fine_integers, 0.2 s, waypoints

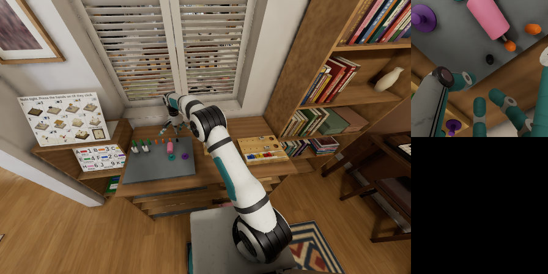R 703 272 138, 0 -1 -100, 100 -5 0, 26, tips 0 -21 147, 113 -37 129, 12 17 146, -12 16 146, -113 -37 129. Base. Head -8 48. Camera 21 178 814, 66 -10 -74, -14 -99 0
70333,27159,13836,22779,21607,-127,2553,0,-2107,14679,11322,-3690,12878,1237,1702,14622,-1167,1647,14605,-11254,-3666,12907,0,0,0,-1407,8381

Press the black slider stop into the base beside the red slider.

71109,29069,10836,22677,21738,-7,2450,0,-2105,14682,11337,-3704,12863,1236,1716,14619,-1150,1615,14604,-11258,-3676,12899,-19,-50,0,-1403,8381
